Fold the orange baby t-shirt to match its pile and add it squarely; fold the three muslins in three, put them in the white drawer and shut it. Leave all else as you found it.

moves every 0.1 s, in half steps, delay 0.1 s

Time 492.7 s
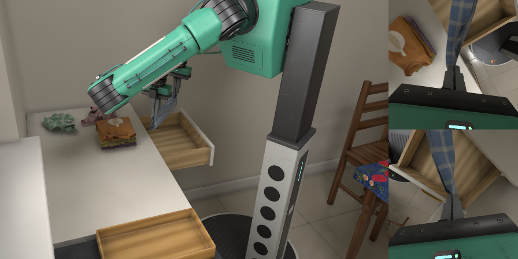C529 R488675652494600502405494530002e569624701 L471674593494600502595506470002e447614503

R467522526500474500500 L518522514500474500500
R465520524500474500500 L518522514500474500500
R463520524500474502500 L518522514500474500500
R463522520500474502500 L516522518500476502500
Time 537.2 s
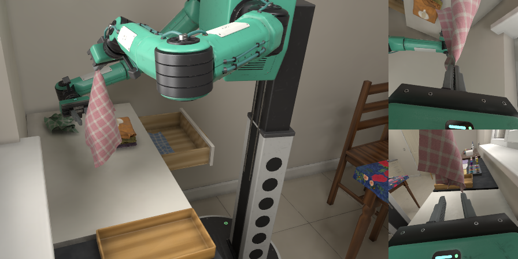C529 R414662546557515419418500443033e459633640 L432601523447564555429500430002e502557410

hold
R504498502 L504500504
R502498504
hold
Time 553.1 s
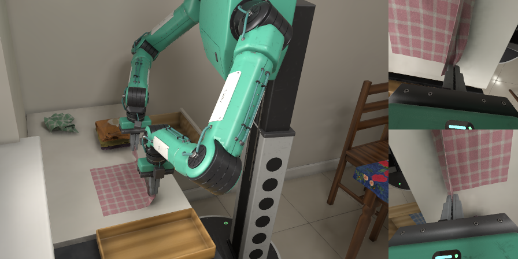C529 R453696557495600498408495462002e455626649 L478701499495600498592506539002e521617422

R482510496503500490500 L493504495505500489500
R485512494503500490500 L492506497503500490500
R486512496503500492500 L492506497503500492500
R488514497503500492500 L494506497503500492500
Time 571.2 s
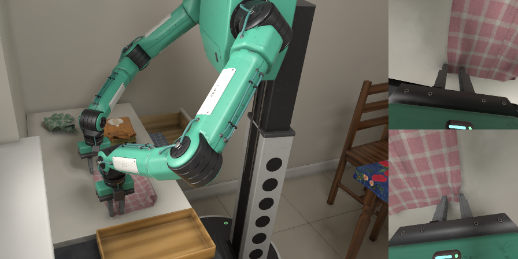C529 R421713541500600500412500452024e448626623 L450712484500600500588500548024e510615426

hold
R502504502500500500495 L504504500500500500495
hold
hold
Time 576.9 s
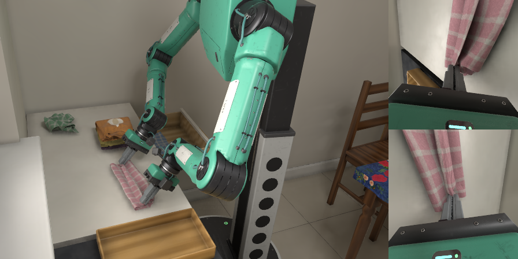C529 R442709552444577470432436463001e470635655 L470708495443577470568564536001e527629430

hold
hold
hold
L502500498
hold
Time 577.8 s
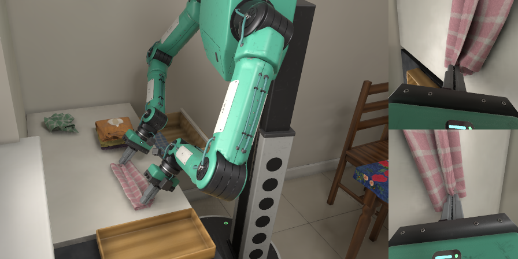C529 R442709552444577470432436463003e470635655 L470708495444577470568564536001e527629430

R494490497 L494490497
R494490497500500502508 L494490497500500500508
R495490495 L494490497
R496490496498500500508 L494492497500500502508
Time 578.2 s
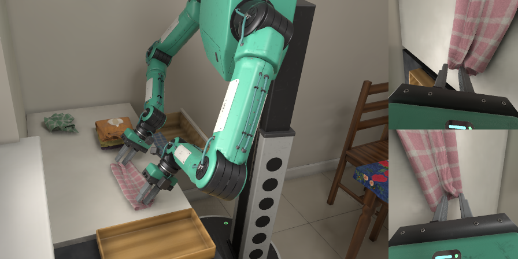C529 R441708552443577470433436463024e469635655 L468706494444577470568564536023e526628430

R496490498 L494492497
R496492498500500500508 L494490497500500500508
R494492497 L496490500
R494490497500500500504 L496492500500500498504
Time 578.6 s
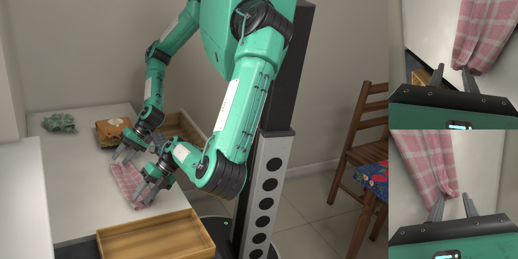C529 R440706551444577469432436464040e468634655 L467705493444577470568564536039e526627429

R498490500505500491500 L498490500505500491500
R504490502512500481504 L502488500510500481504
R504488502515500476500 L504488502513500475500
R504488502513500475504 L504490502513500475504
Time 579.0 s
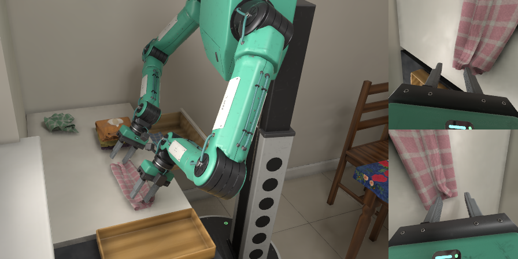C529 R439704551451583473427444461048e465632654 L467703493451583474573556539047e525625427

R504488502513500475500 L504488502513500475500
R506488503515500474500 L506488503513500475503
R506490503515500472500 L506490503515500474500e482474486
R506494503516500470505 L508494503518500470503
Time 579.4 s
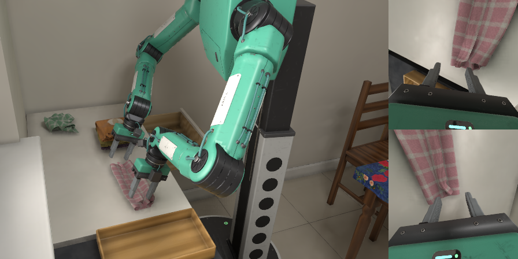C529 R440702551467593482418463456052e459629651 L467701493467593482582537544054e523620424

R505496505518500470500 L506496503516500468500
R505494505518500470500 L505494505516500470500
R508492503518500470500 L507494505518500470500
R508492503515500472500 L508494503515498472500
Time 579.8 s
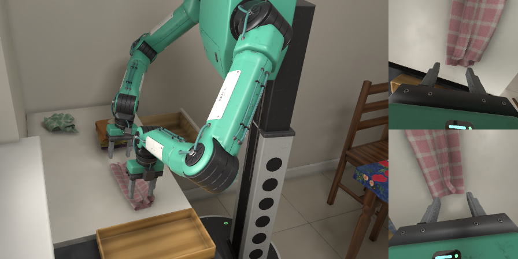C529 R441701552489599494413487453057e454626645 L468700494489599494587513547057e519616422

R506494503510500483500 L504494502510500481500
R502496502505500493503 L502496502505500493503
hold
hold
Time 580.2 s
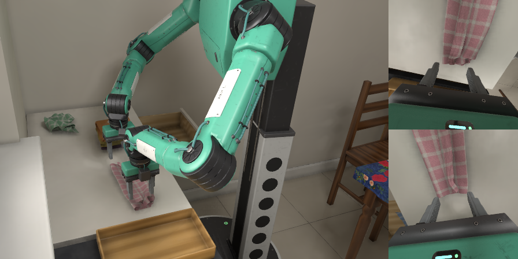C529 R441700552500600500412500453060e451625641 L469700494500600500588499548060e518614421

hold
hold
R511504493505500493500 L499504512503500492500
R520510484508500483500 L497510522508500483500
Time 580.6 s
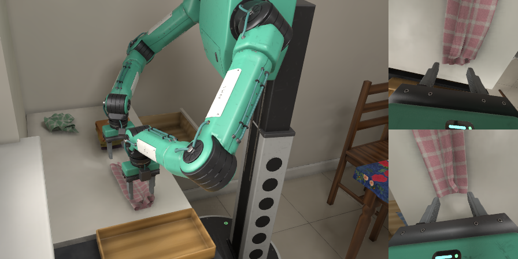C529 R441700552501600500412501453060e451625641 L469700494501600501588499548060e518614421

R523512478510500479500 L497514528513500477500
R522512480512500479500 L497512526513500477500
R524510481513498477500e494504447 L497510526510500479500
R524510483510500479500 L497512524510500479500
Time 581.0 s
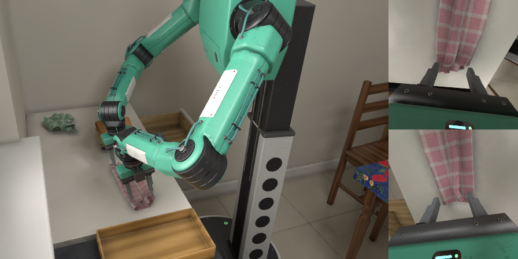C529 R446703547516598509413518454060e451627633 L468703500516598509586481547060e513616425

R515512490508500487500 L500516518508500487500
R506518499 L503518508
R504520502 L506518503
R506518503 L506518503
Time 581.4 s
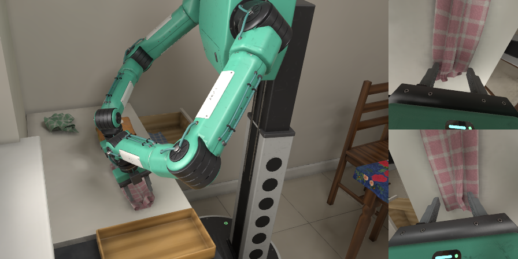C529 R448707545524596513415528454060e451628626 L468706502524596513585473546060e510619429

R511510507 L511510507
R517502510 L517502510
R521498512 L521498512
R523498513 L523498513
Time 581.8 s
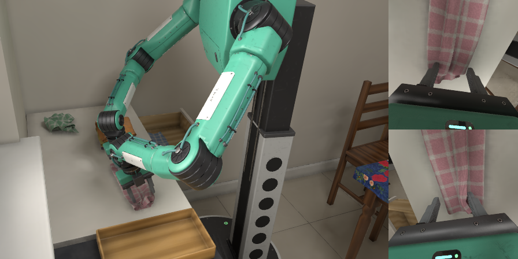C529 R451709546524596513415527454060e452629626 L470708504524596513585473546060e511620430

R523500513 L525498513
R523500513 L523498511e500500500
R521496512 L521498510e498498500
R519494512 L519494512
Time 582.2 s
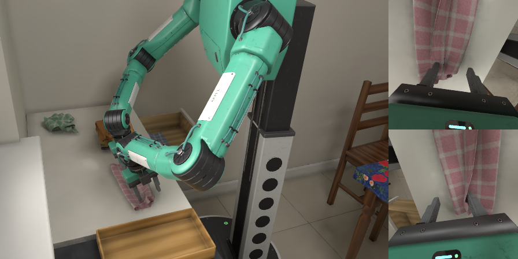C529 R455709549524596513415527454060e453630629 L475708506524596513585473546060e513621429

R519494512 L519494512
R521494512 L519494510
R521494510 L519492510
R519492510 L519492510
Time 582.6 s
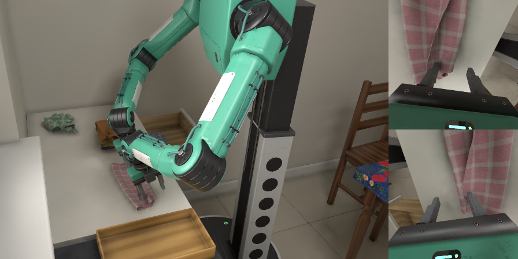C529 R459708551524596513415527454060e454630632 L478707508524596513585473546060e513621429

R513488508 L515488510
R509482507 L511482507
R507478505 L507478505
R504480504498500502495 L506478503500500500494
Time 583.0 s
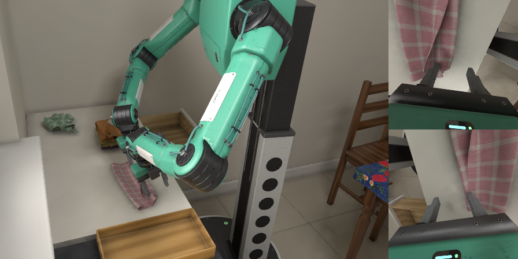C529 R462705552524596513415527454060e455630634 L481705509524596513585473546060e514621428

R487482505495500507500 L499482490495500507500
R469486508492500515495 L491486477490500515495
R461488510490500519500 L487488470490500519500
R459488509490500521495 L485488470490500521495
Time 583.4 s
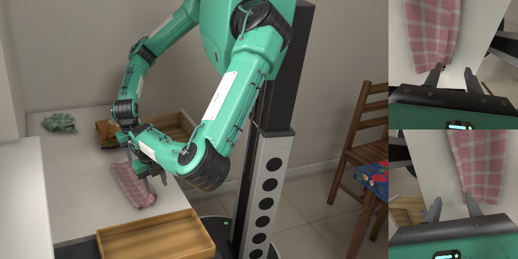C529 R458702554517598509414519453050e454628638 L480701506517598509586481547050e515619426

R459488507488500521500 L487488470490500521500
R461488508490500519500 L487488472490500519500
R475492507493500511500 L492492483493500511500
R492496503
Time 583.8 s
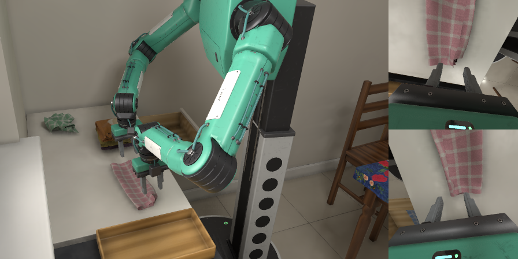C529 R449700555503600502412504453045e453626644 L477699500503600502588496548045e518616422

hold
hold
R504510496500500504497 L506512503500500504497
R507522493497498508495 L510524503497498508495
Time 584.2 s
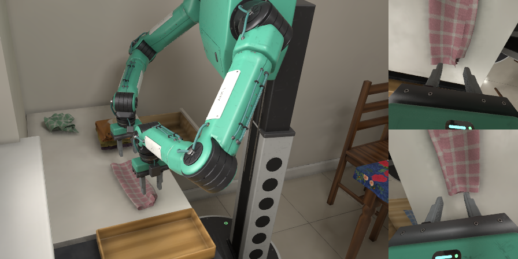C529 R449700555502600501412503452045e453625645 L477699500503600501588497548045e518616422

R511528491495496509500 L512530503495496509500
R509526493495496507500 L510526503495496509500
R505516495497498506500 L508516503
hold
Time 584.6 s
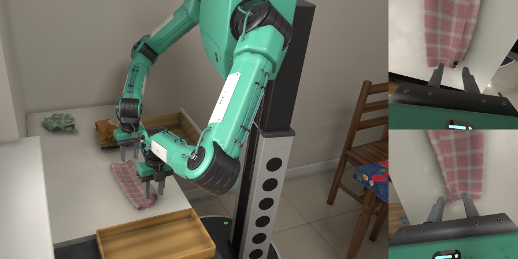C529 R450705553497600498413496450040e455628644 L479705501496600498587504550040e521619424

hold
hold
R502506502 L500506502
R502516502 L500514500500500500504
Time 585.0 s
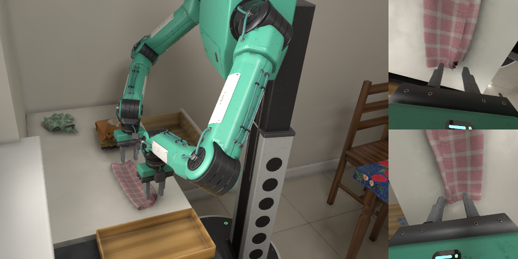C529 R450706553496600498413496450040e455628643 L478706501496600498587504550040e521619424

R502520502 L500518500
R500518502 L500518500
R500518500e497500494 L498518502
R500518500 L498516502
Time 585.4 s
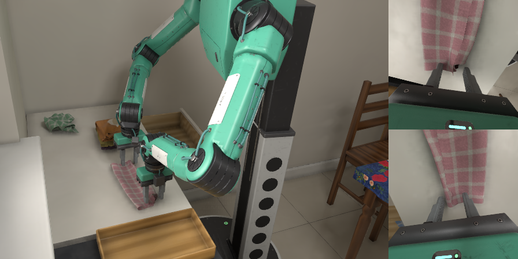C529 R450710553496600498413496450040e456629643 L478710500496600498587504550044e521621425

R500510500 L500510500
hold
hold
hold
hold
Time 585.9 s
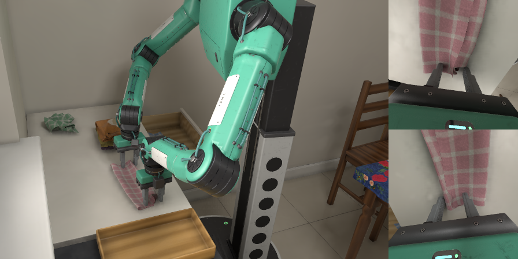C529 R450712553496600498413496450040e456629642 L478712500496600498587504549044e521622426

hold
L500498502
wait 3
R502500502
R502502502 L502502502
R502506502 L502504502
R502506500 L502506502
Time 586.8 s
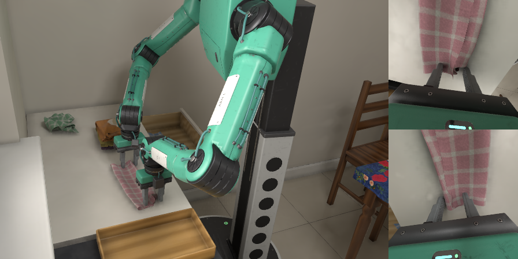C529 R450712553496600498413496450040e456630642 L478712500496600498587504550044e521622426

R502506500 L502506500
hold
hold
hold
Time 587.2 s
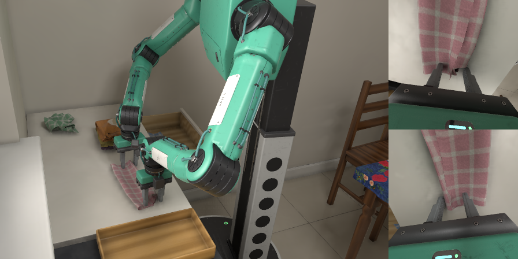C529 R450713553496600498413496450040e456630642 L478712501496600498587505550044e521622426

L502504500
R502504500
R502504500500500500496 L502504500502500498496
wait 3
R502504502498500500494 L502504500500500498494
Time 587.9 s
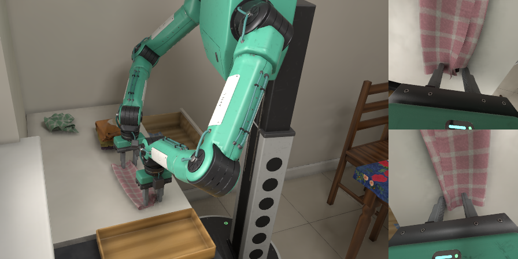C529 R450713553496600498413496450037e456630642 L477712501496600498587504550040e521622426

hold
R504504502500500498500
hold
R502506502500500498497 L504506500500500500496
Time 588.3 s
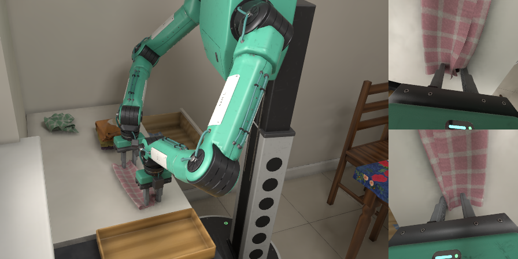C529 R450713553496600497413495450031e456630642 L477712500496600498587504550034e521622426

R502506502500500500497
hold
R504504502 L504504500
R504504502502500498494 L504504500500500498494
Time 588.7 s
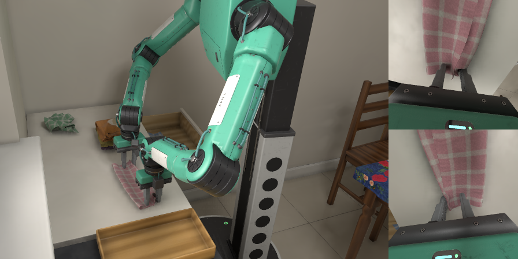C529 R449713553496600497413495450028e456630642 L477712500496600498587505550031e521622426

hold
R504506504
hold
R504506502500500498497 L504506502500500498495
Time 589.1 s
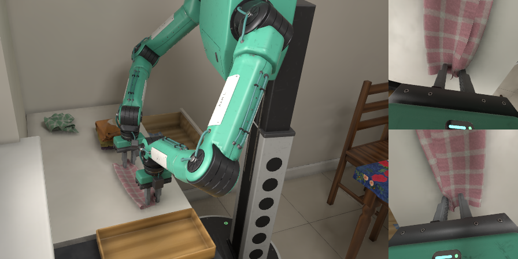C529 R449713553496600498413495450022e456630642 L477712500496600498587505550025e521622426

hold
hold
L504504500
R504504504500500500494 L504504500500500500495
L504506500
